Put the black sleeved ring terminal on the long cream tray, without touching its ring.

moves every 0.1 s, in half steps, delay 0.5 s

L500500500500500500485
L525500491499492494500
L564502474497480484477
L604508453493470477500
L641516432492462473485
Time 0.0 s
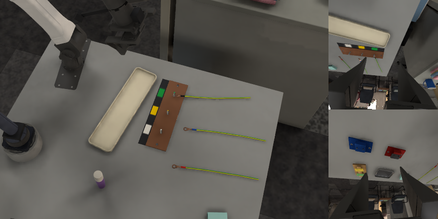C561 R480731276541591502484505599075 L477724427533594488537499593075

L661522420489456470500
L674524415488454466500
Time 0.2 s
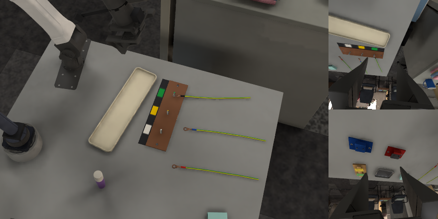C561 R480731276541591502484505599075 L477724427533594488537499593060

L670530414488456466500
L656542419489460470500
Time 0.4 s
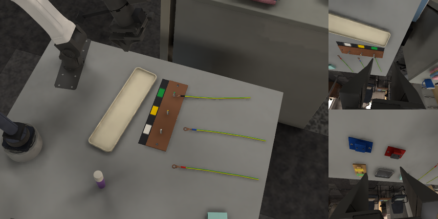C561 R480731276541591502484505599075 L481725425534593489534499594045

L620554433493466477500
L578564454497474486500
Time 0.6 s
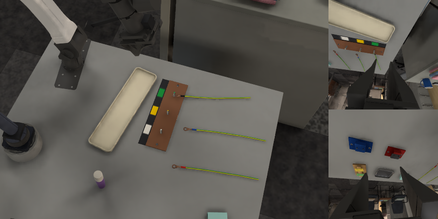C561 R480731276541591502484505599075 L489728420537592491527499596030

L545552472498482492500
L526532486
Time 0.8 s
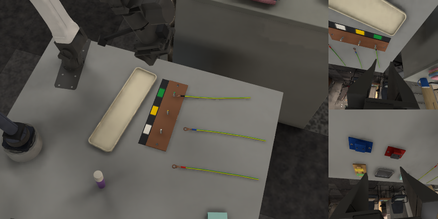C561 R480731276541591502484505599075 L499731415542590493518499598030

hold
hold
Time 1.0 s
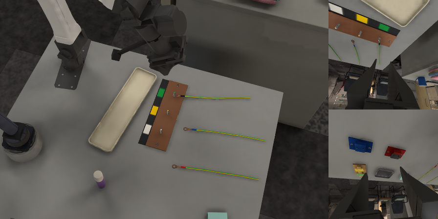C561 R480731276541591502484505599075 L508736410546589496511499599030

L506516499
L514534497498502500500
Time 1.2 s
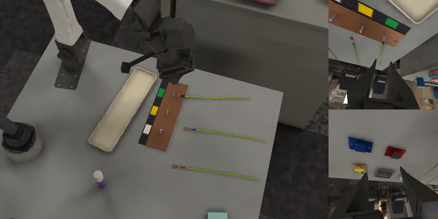C561 R480731276541591502484505599075 L513740407548588497507499600030

L526556496496508501500
L527582500497508505500
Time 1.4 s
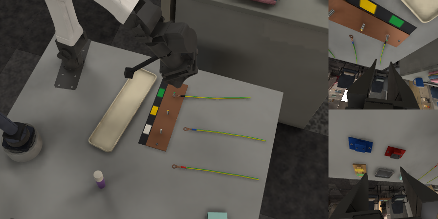C561 R480731276541591502484505599075 L514741406549587498505500600030

L523600503498508509500
L518594506500506508500
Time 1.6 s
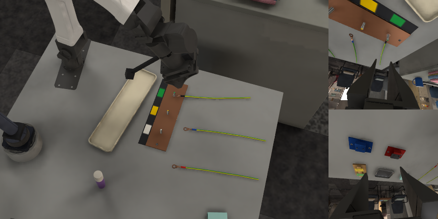C561 R480731276541591502484505599075 L514741406550587498504500600030

L511580506499504506500
L509560502499504504500
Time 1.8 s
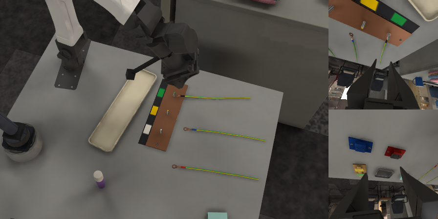C561 R480731276541591502484505599075 L515741406550586497504501600030

L507546503
L505536503
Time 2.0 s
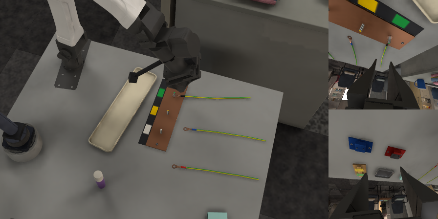C561 R480731276541591502484505599075 L517747406549587496506501600030

L501530504500502502500
hold
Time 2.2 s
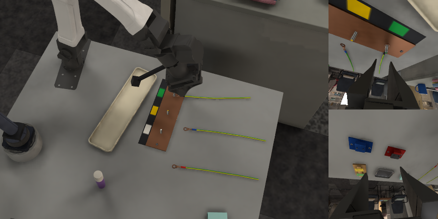C561 R480731276541591502484505599075 L517755407545589496506501600030

hold
L499526504500502502470
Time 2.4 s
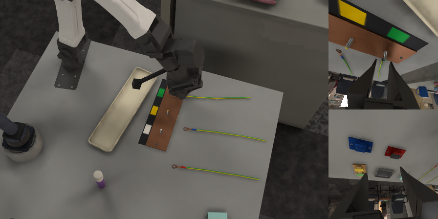C561 R480731276541591502484505599075 L518758407545589496507501600030

hold
hold
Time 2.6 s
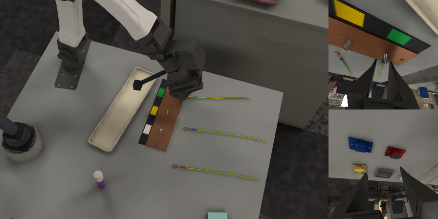C561 R480731276541591502484505599075 L518759407545589496507501600030

hold
L495520503
L491500506
L488476509503502505500
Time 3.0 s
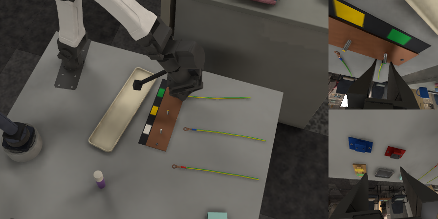C561 R480731276541591502484505599075 L518759407545589496507501600030

L484462510504502507500
L482450510
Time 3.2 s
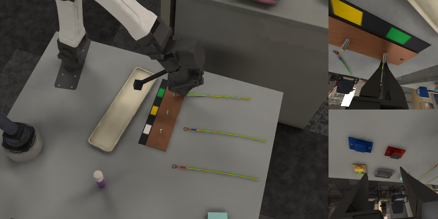C561 R480731276541591502484505599075 L518759407545589495507502600003

L482438510
L482432510
L487428507501500504500
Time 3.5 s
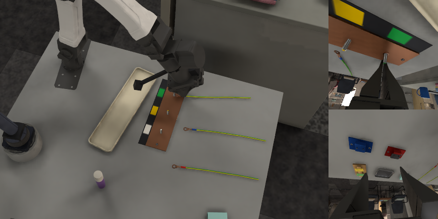C561 R480731276541591502484505599075 L518759407545589495507502600003

L497428505500500500500
L504438501499500496500
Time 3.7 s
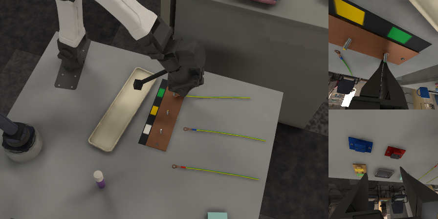C561 R480731276541591502484505599075 L518757407545589495507501600003

hold
hold
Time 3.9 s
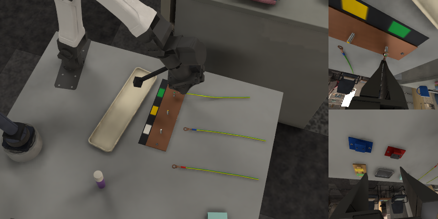C561 R480731276541591502484505599075 L518753407544590495507501600003

hold
hold
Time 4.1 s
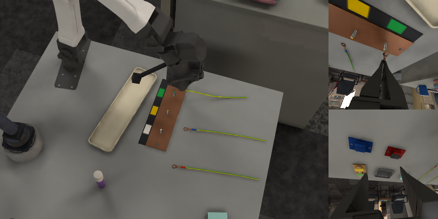C561 R480731276541591502484505599075 L517749407543590496507501600003

L504480501
L504478501499502496500
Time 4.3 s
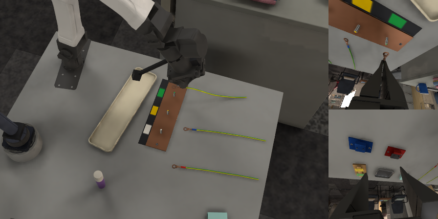C561 R480731276541591502484505599075 L518746407544590495507501600003

L490466500502506502500
L473450498503514505500
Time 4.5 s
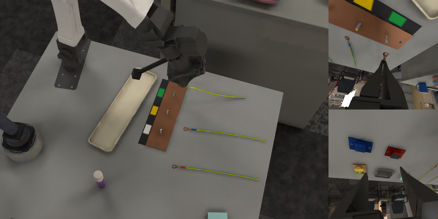C561 R480731276541591502484505599075 L517746407544590496507501600003

L463426492504532507500
L460404486501552506500
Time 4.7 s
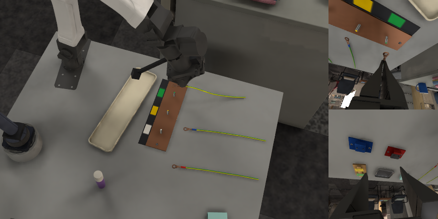C561 R480731276541591502484505599075 L517746407543590496507501600003

L460388484498570502500
L460382486498582500500
L456382487500588500500
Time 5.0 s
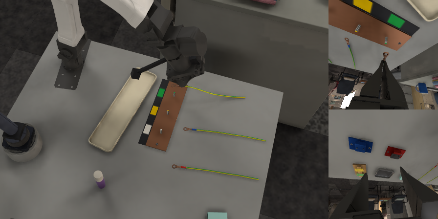C561 R480731276541591502484505599075 L516745407542591496508501600003

L450386486500592498500
L443390482500592498500
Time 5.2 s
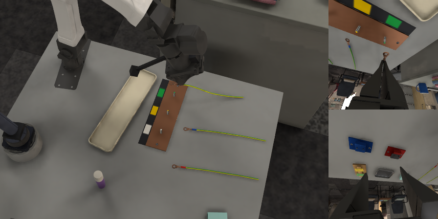C561 R480731276541591502484505599075 L514742407540591495512500599003

L434396478499592496500
L424402472499594494500
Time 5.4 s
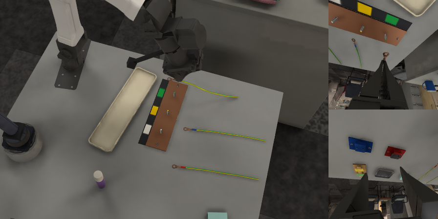C561 R480731276541591502484505599075 L513734406539591489526500597003

L417414467498592492500
L404434466499592494500
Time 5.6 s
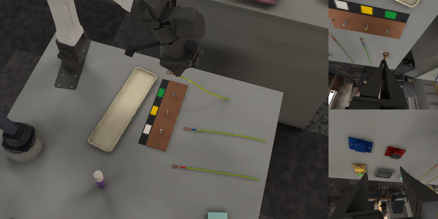C561 R480731276541591502484505599075 L512726405538591482543500590003

L396456463499592496500
L388472463499590496500
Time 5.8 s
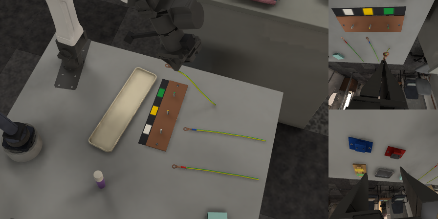C561 R480731276541591502484505599075 L509719404535590475559499580003

L386480464499590496500
L386486464497590495500
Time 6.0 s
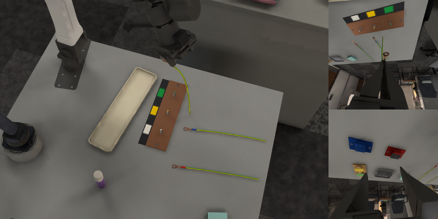C561 R480731276541591502484505599075 L506712402531589468574498567003

L386494464497588495500
L393500462496584493500
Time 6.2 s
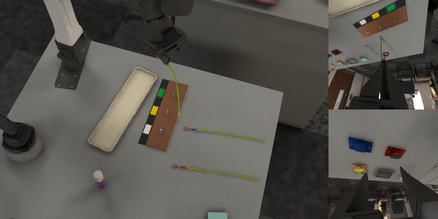C561 R480731276541591502484505599075 L500707399526589462586496551003

L400504456494580491500
L418516454492572490500
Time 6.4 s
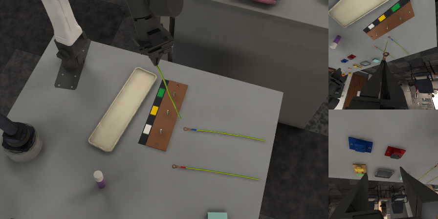C561 R480731276541591502484505599075 L493705396519589458594495533003

L438532458489562488500
L468552483492550492500
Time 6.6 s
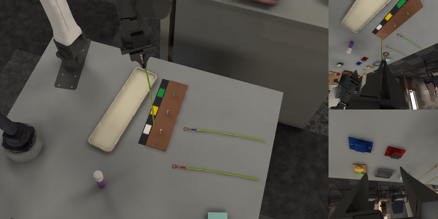C561 R480731276541591502484505599075 L488704394514588455598494518003

L496568509494538493500
L519578539500528500500
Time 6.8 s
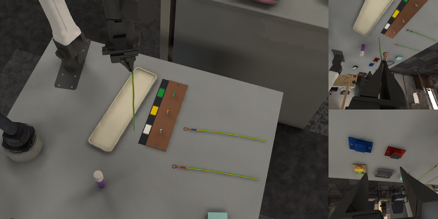C561 R480731276541591502484505599075 L478704390504588452599491494003

L535584566503520505500
L554586576
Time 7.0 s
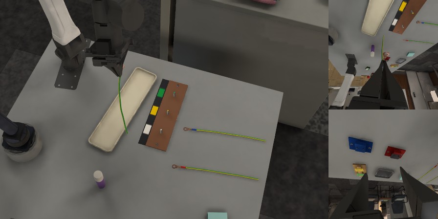C561 R480731276541591502484505599075 L472705387497587451597490477003

L564586576498516500500
L569596573498518498500
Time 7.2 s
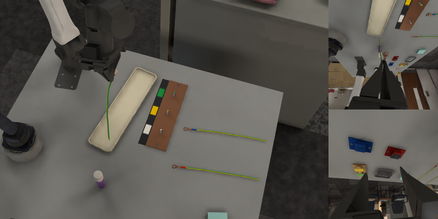C561 R480731276541591502484505599075 L469709386493587451594489466003

L570604569499518494500
L563612562501518494500
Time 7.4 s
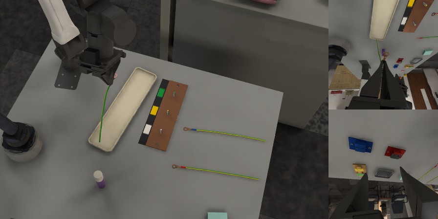C561 R480731276541591502484505599075 L470716390489588453592491462003

L547618557502516498500
L531614548504514501500
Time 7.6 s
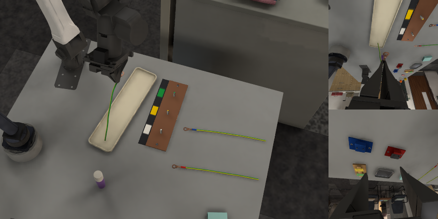C561 R480731276541591502484505599075 L474721396489588455593493463003

L517606541505512503500
L509586531505510503500
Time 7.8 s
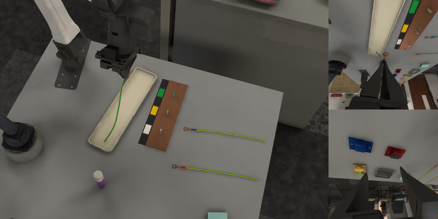C561 R480731276541591502484505599075 L479728403487589456592495462003

L505564521503508503500
L505542513
